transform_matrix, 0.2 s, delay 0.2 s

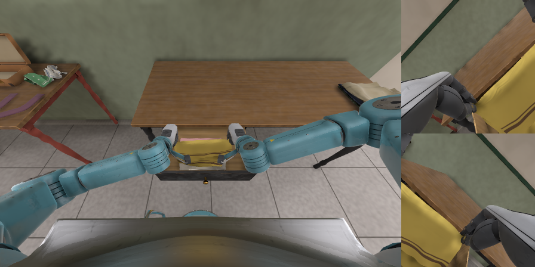R 438 -129 912, 29 0 -96, 96 1 29, 0, tips 14 42 123, 22 49 125, 5 42 122. L 435 110 912, 29 1 -96, -96 -1 -29, 0, tips 14 -37 124, 21 -47 125, 5 -45 123. Base. Head 0 55. Camera 125 0 1399, 57 0 -82, 0 -100 0
right matrix: -0.014 0.956 0.293 0.438 1.000 0.014 0.001 -0.129 -0.003 0.293 -0.956 0.912; gripper: 0.000; thumb: 0.014 0.042 0.123; index: 0.022 0.049 0.125; middle: 0.005 0.042 0.122
left matrix: 0.008 -0.958 0.288 0.435 -1.000 -0.007 0.006 0.110 -0.004 -0.288 -0.958 0.912; gripper: 0.000; thumb: 0.014 -0.037 0.124; index: 0.021 -0.047 0.125; middle: 0.005 -0.045 0.123
base: 0.000 0.000 0.000
head: -0.001 0.960

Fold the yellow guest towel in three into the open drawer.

right matrix: -0.013 0.949 0.316 0.473 1.000 0.013 0.004 -0.129 0.000 0.316 -0.949 0.901; thumb: 0.020 0.076 0.104; index: 0.018 0.025 0.112; middle: 0.005 0.036 0.118
left matrix: 0.008 -0.948 0.319 0.470 -1.000 -0.006 0.006 0.109 -0.004 -0.319 -0.948 0.900; thumb: 0.021 -0.073 0.105; index: 0.017 -0.022 0.110; middle: 0.005 -0.037 0.118
